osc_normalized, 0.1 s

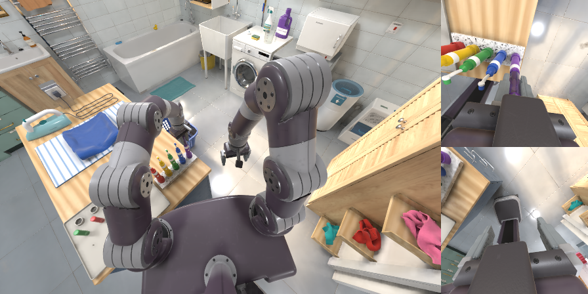R 319 -146 271, 0 0 -100, 0 -100 0, 94. L 526 82 207, -1 0 -100, 60 -80 -1, 23. Base. Camera 12 -15 890, 53 -11 -84, -21 -98 0

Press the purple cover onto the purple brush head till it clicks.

[-0.003, -0.001, 0.001, 0.000, 0.000, 0.000, -1.00, 0.002, -0.001, -0.048, 0.000, 0.000, 0.000, 1.00, 0.000, 0.000, 0.000]
